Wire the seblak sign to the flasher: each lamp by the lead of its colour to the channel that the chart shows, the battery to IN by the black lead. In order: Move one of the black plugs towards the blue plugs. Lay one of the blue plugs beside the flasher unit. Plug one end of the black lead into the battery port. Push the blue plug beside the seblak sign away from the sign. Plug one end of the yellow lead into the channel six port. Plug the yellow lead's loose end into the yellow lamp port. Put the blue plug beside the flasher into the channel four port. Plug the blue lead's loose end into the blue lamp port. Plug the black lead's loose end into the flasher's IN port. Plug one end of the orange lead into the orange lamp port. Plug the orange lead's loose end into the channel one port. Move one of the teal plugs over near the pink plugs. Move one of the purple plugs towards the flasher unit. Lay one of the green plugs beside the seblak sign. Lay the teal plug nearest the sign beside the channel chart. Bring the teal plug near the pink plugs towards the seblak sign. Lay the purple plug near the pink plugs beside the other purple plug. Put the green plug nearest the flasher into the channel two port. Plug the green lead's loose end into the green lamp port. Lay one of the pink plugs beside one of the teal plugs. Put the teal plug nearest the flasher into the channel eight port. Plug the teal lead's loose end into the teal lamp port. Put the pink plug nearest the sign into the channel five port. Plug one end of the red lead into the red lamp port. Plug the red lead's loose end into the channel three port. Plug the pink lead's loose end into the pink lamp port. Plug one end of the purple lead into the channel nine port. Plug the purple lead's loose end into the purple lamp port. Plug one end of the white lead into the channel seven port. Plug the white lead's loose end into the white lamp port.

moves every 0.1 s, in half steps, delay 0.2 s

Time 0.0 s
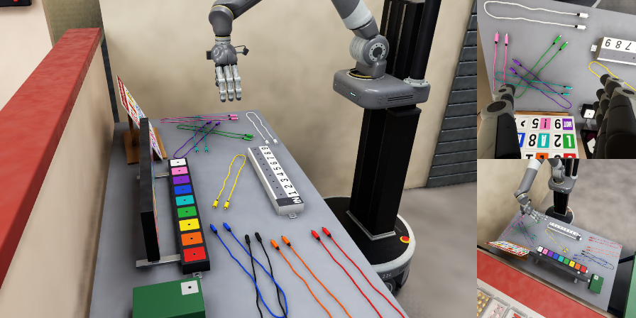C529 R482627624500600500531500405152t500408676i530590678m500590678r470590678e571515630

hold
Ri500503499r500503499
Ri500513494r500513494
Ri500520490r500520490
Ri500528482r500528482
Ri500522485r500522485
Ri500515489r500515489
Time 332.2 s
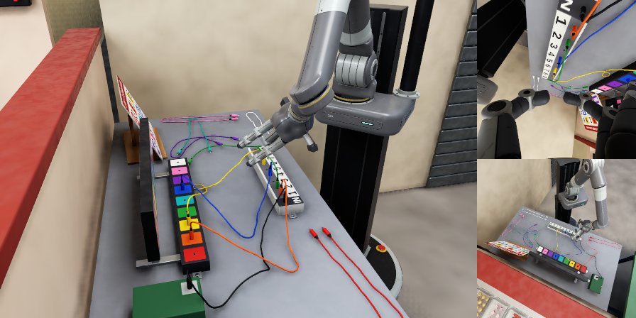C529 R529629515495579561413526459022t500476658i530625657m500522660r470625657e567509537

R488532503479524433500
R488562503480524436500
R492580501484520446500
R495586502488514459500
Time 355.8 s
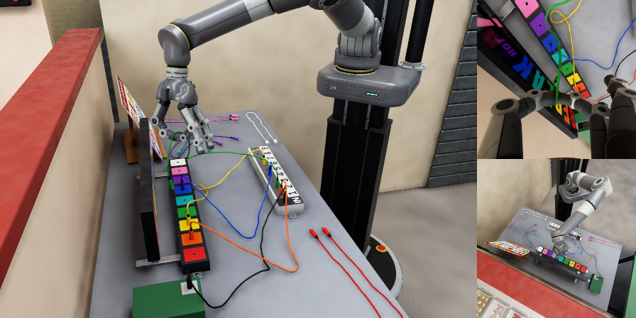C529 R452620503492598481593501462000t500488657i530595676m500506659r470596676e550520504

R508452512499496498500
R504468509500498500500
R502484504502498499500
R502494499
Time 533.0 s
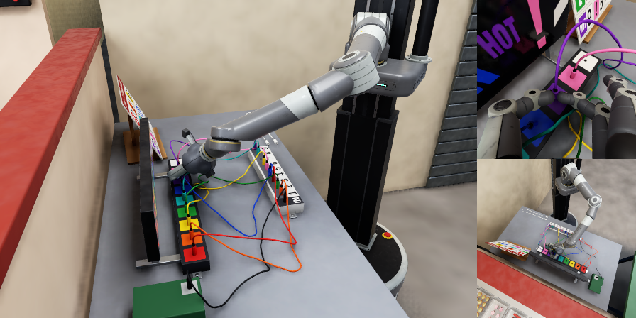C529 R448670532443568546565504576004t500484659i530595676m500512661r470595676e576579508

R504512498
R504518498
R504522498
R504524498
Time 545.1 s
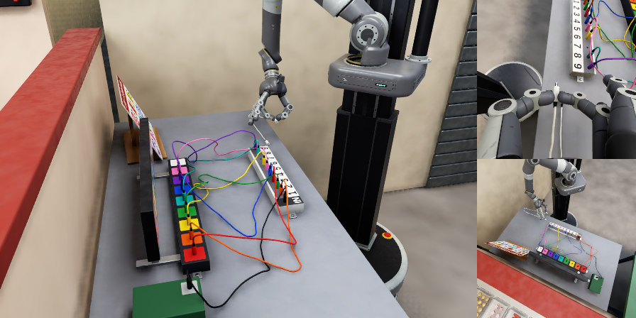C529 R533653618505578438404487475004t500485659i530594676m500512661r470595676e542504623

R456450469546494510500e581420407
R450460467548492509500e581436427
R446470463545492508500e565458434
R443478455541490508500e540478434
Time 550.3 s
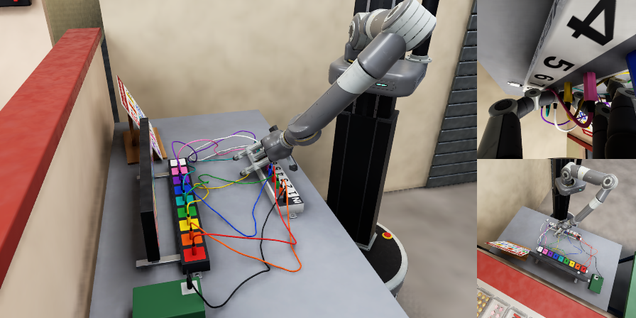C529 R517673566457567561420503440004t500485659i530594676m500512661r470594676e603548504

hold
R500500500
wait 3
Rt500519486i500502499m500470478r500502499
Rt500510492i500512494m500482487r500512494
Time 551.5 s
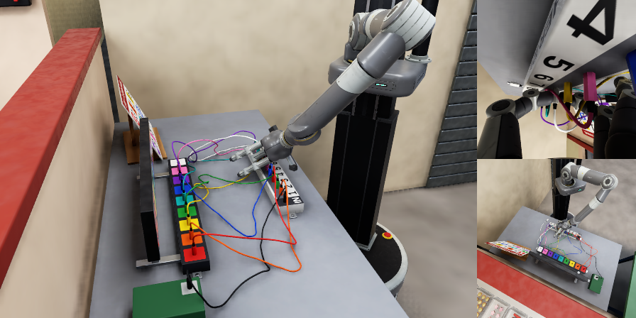C529 R517673566457567560420503440017t500479658i530615664m500519659r470617663e603547504

Rt500498500i500506495r500505496
Rm500498500
hold
Rt500502501
R500502500
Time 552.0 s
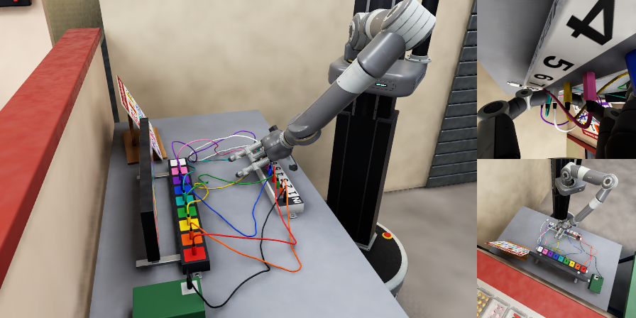C529 R517673566457567560420503440027t500474658i530625657m500523660r470625657e603547504

R504494498
R505474496
R505456491
R507444490
R506436493
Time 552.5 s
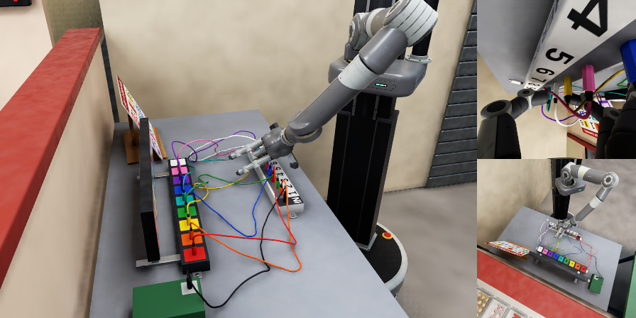C529 R518667565457567560420503439025t500475658i530625657m500523660r470625657e605542505

R502434495
R500436500
R500438500
R501444502498504501500
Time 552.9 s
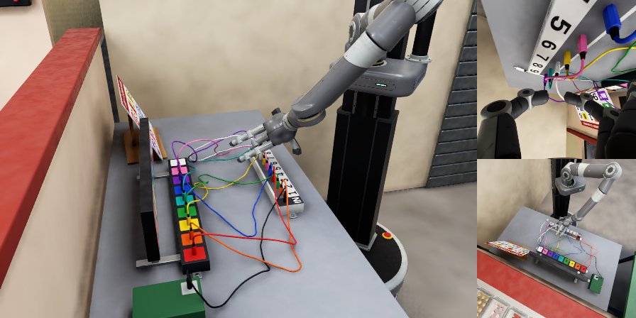C529 R519653564457567560421503439025t500475658i530625657m500523660r470625657e608529510

R500464509487510501500
R498482516476520500500
R496492526462532497500
R498496534453542497500
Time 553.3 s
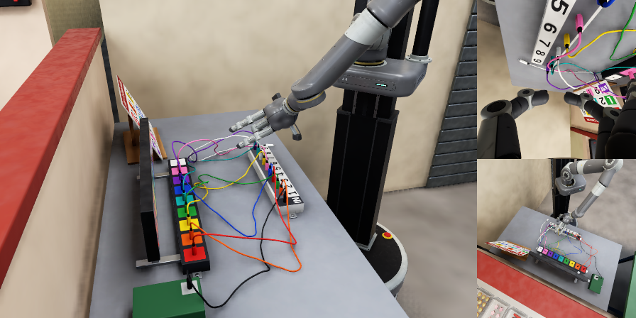C529 R519645565461573556416497446025t500475658i530625657m500523660r470625657e606516518

R500496539451550498500e407418590
R500496539453556497500e414434591
R500496539459556496500e423448587
R499498538465556496500e428458589
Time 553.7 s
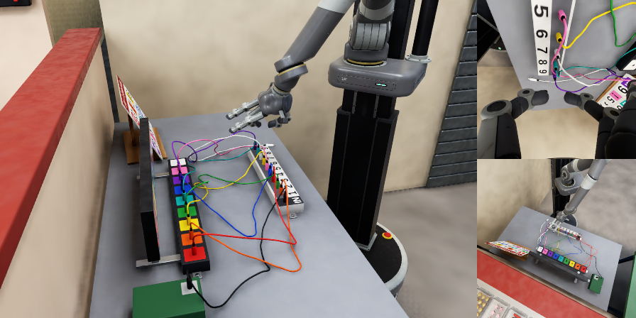C529 R519644573480590538402485484025t500475658i530625657m500523660r470625657e586499536

R502498539470560496500e435466584
R501498541474564496500e444476575
R503498540479564496500
R503500540483564497500
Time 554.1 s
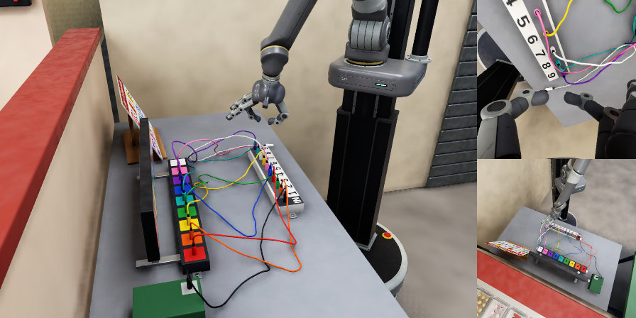C529 R520644581495598521406488533025t500475658i530625657m500523660r470625657e572492553

R502500539487564495500
R502500539490566493500
R502500539493564490500
R502500539494564487500
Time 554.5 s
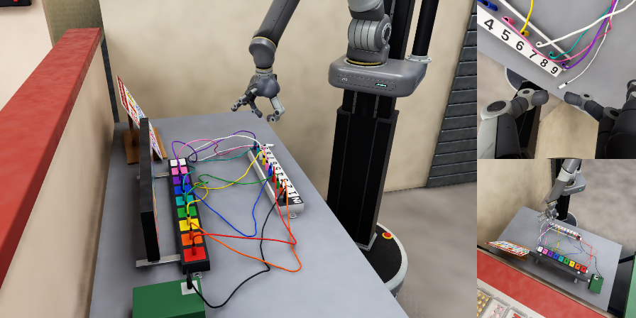C529 R521644590507599510434497575025t500475658i530625657m500523660r470625657e564492561

R500500539497564484500
R501500541500564480500
R502502539501560478500
R499502538501558473500
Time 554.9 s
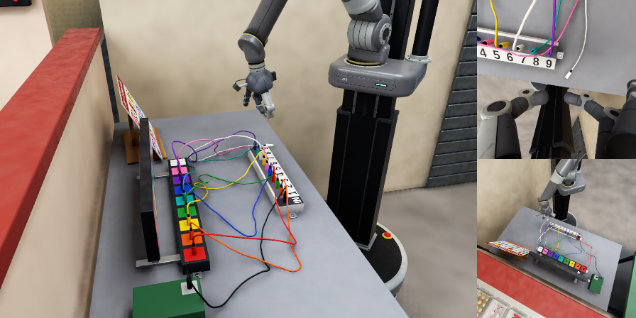C529 R521644598521598501480504598025t500475658i530625657m500523660r470625657e555498562

R499502538502558466500
R500506539504558461500
R499522538505554458500
R499540533504544461500
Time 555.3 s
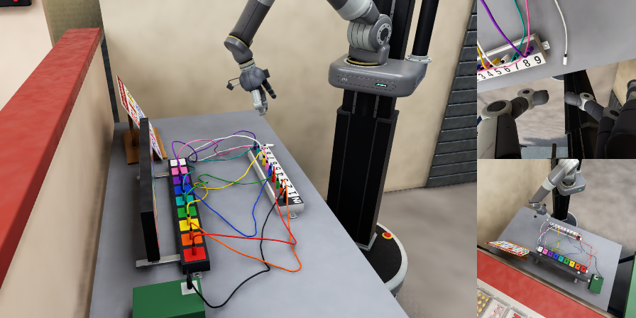C529 R522644606542590488526500597025t500475658i530625657m500523660r470625657e539511565

R501564522502530471500
R501580513501516482500
R502584505500506491500
R501576502
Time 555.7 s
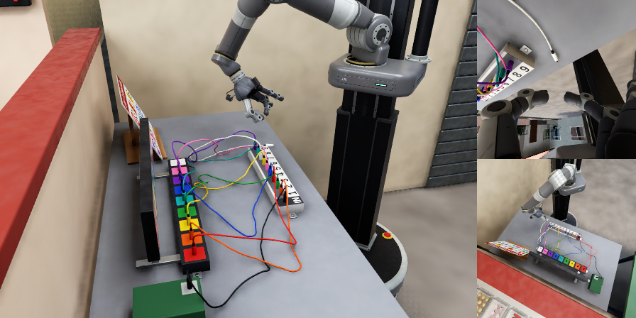C529 R522657611558578478548489587025t500475658i530625657m500523660r470625657e524532572

R500554500501500502500
R500530500
R500514500
hold
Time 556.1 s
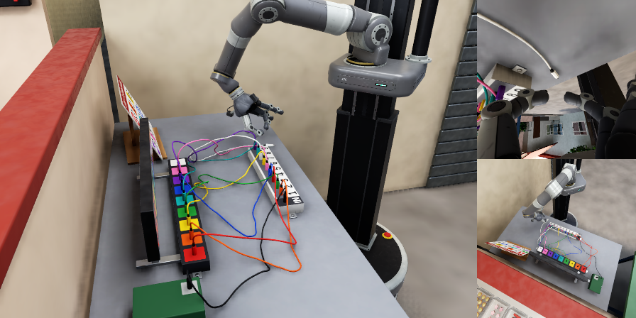C529 R522670612559577477549488587025t500475658i530625657m500523660r470625657e519543573

hold
hold
hold
R510516493501500502500
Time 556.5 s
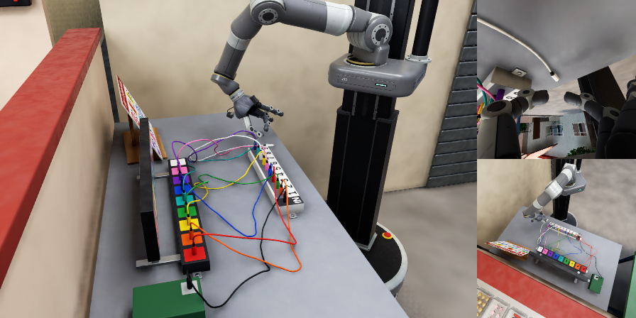C529 R522670612559578478549488587025t500475658i530625657m500523660r470625657e519543573

R519536489
R521542488501500502500
R516540491502500504500
R510532493
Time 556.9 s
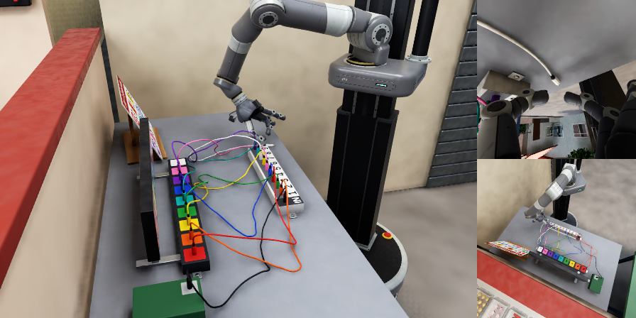C529 R525677610558578478549488587025t500475658i530625657m500523660r470625657e519546572

R504522498
R500516500
R498510501
R500504500
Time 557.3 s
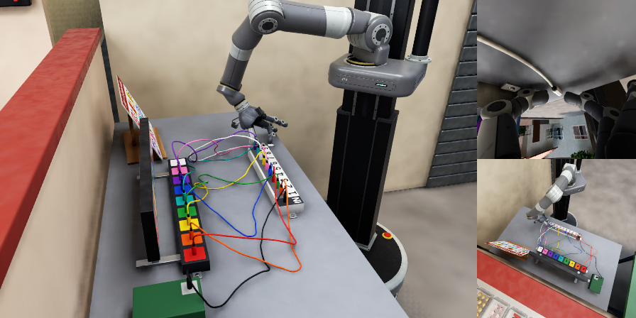C529 R527682609557579478549489586025t500475658i530625657m500523660r470625657e518550571

hold
hold
Rt500504500m500495500
hold
Rm500495500
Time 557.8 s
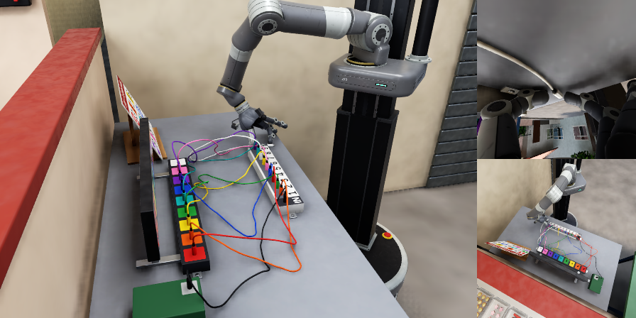C529 R527683609557579478549489586025t500475658i530625657m500523660r470625657e518550571

Rt500504500m500495500
Rm500495500
Rt500503500m500495500
Rt500504500m500495500
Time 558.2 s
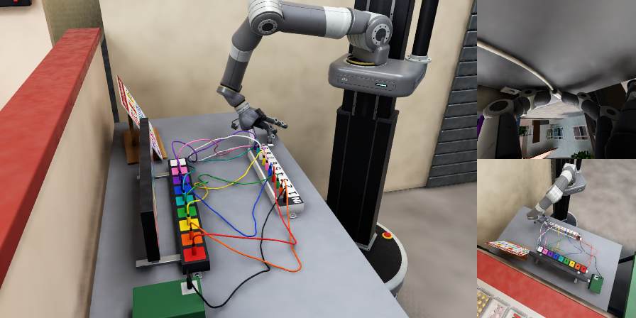C529 R527683609557579478549489587015t500479658i530625657m500517660r470625657e518550571

Rt500504500m500495500
Rt500502499i500499501m500496498
Rt500501498i500497503m500496497r500497503
Rt500503498i500495504m500494497r500494505
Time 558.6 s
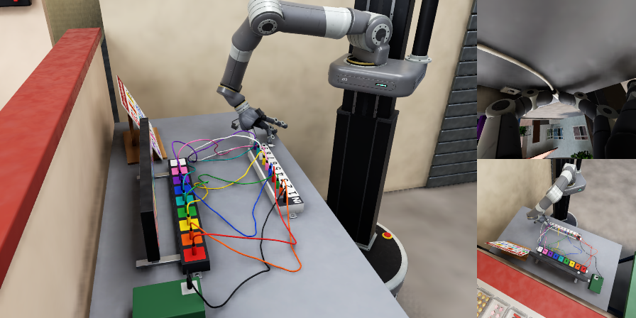C529 R527683609557579478549489586007t500482658i530625657m500513661r470625657e518550571

Rt500504498i500494505m500494497r500493506
Ri500493506r500496504
Rt500505498i500494505m500493497r500494505
Ri500492506m500492496r500495504
